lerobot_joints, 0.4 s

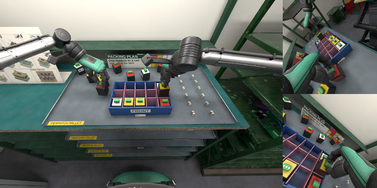R joints 96 50 -91 124 53 -82 79, 475 -111 138, 2 -1 -100, 100 -3 2, 8, tips 15 35 124, 25 58 126, 6 58 125, -10 42 56, -22 42 51. L joints 90 50 -86 79 121 -76 -74, 521 195 102, 0 1 -100, 13 99 1, 9, tips 15 -35 124, 24 -59 125, 7 -59 125, -10 -42 56, -22 -42 51. Torso joints 271. Base. Head -1 43. Camera 124 -1 462, 66 -1 -75, -1 -100 0
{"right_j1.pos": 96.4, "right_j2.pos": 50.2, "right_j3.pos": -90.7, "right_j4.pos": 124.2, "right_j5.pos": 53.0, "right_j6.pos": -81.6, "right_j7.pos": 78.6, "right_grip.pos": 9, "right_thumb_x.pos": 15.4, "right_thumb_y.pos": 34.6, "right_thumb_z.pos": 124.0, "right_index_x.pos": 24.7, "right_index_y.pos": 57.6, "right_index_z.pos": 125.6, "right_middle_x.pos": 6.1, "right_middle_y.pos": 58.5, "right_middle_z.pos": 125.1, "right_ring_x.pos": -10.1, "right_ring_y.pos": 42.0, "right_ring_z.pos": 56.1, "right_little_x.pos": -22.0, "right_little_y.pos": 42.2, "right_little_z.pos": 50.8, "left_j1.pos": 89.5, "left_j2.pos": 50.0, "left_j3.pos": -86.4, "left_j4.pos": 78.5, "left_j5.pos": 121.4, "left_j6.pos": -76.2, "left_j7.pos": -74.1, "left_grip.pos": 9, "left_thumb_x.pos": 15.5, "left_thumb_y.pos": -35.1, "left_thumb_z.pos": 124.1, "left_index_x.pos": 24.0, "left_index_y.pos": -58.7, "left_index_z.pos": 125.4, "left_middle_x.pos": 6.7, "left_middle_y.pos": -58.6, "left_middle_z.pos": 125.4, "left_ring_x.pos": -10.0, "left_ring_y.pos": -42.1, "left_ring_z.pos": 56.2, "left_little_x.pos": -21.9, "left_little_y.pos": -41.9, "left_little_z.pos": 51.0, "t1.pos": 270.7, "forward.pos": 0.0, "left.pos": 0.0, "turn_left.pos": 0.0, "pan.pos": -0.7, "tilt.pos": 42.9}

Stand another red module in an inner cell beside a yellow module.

{"right_j1.pos": 91.9, "right_j2.pos": 50.0, "right_j3.pos": -93.4, "right_j4.pos": 124.0, "right_j5.pos": 46.7, "right_j6.pos": -79.0, "right_j7.pos": 80.9, "right_grip.pos": 0, "right_thumb_x.pos": 18.8, "right_thumb_y.pos": 56.6, "right_thumb_z.pos": 115.2, "right_index_x.pos": 21.7, "right_index_y.pos": 45.6, "right_index_z.pos": 120.8, "right_middle_x.pos": 5.4, "right_middle_y.pos": 48.8, "right_middle_z.pos": 120.4, "right_ring_x.pos": -10.2, "right_ring_y.pos": 42.1, "right_ring_z.pos": 56.0, "right_little_x.pos": -21.4, "right_little_y.pos": 41.3, "right_little_z.pos": 51.1, "left_j1.pos": 89.6, "left_j2.pos": 50.1, "left_j3.pos": -86.4, "left_j4.pos": 78.6, "left_j5.pos": 121.4, "left_j6.pos": -76.3, "left_j7.pos": -74.0, "left_grip.pos": 0, "left_thumb_x.pos": 17.5, "left_thumb_y.pos": -55.6, "left_thumb_z.pos": 115.8, "left_index_x.pos": 21.8, "left_index_y.pos": -47.3, "left_index_z.pos": 121.3, "left_middle_x.pos": 5.7, "left_middle_y.pos": -47.2, "left_middle_z.pos": 120.2, "left_ring_x.pos": -10.5, "left_ring_y.pos": -41.6, "left_ring_z.pos": 56.8, "left_little_x.pos": -21.4, "left_little_y.pos": -41.5, "left_little_z.pos": 51.2, "t1.pos": 270.7, "forward.pos": 0.0, "left.pos": -0.1, "turn_left.pos": 0.0, "pan.pos": -0.8, "tilt.pos": 42.9}
